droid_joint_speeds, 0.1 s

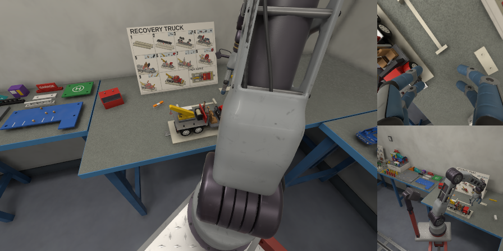R joints 59 21 110 5 55 4, 576 -396 896, 1 13 -99, 41 -90 -11, 68, tips 18 -42 147, 18 42 147, -18 42 146, -18 -41 147. Torso joints 300. Base. Camera 299 134 1271, 48 -48 -73, -71 -70 0

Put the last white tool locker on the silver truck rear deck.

[0.46, 0.37, -0.49, 0.01, 0.28, -1.69, 0.46, 0.000, 0.000, 0.000, 0.000, 0.000, 0.000, 0.000, 0.000, 0.000, 0.000, 0.000, 0.000, 0.000, 0.000, 0.000, 0.00]
